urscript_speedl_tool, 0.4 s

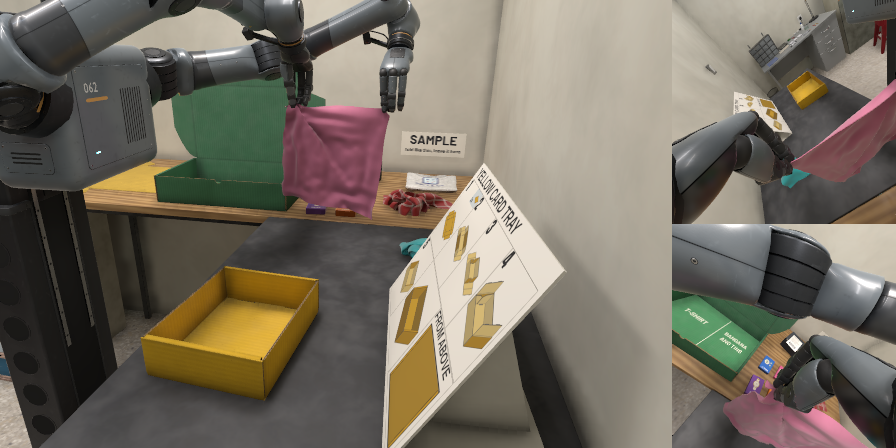R -104 116 1166, 0 100 0, 20 0 98, 0, tips 16 37 124, 24 50 124, 6 52 125, -13 47 121. L 126 121 1120, 0 100 0, 20 0 98, 0, tips 14 -41 124, 24 -52 126, 6 -50 124, -13 -47 121. Base. Camera 444, 0 35 93, 100 -1 0

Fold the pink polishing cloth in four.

speedl(in_tool([-0.002, -0.012, 0.061, 0.00, 0.00, 0.00]), a=5) # right
rq_move(255) # right
set_thumb([0.000, 0.000, 0.000]) # right
set_index([0.000, 0.000, 0.000]) # right
set_middle([0.000, 0.000, 0.000]) # right
set_ring([0.000, 0.000, 0.000]) # right
speedl(in_tool([-0.003, -0.012, 0.062, 0.00, 0.00, 0.00]), a=5) # left
rq_move(255) # left
set_thumb([0.000, 0.000, 0.000]) # left
set_index([0.000, 0.000, 0.000]) # left
set_middle([0.000, 0.000, 0.000]) # left
set_ring([0.000, 0.000, 0.000]) # left
set_base([0.000, 0.000, 0.000])
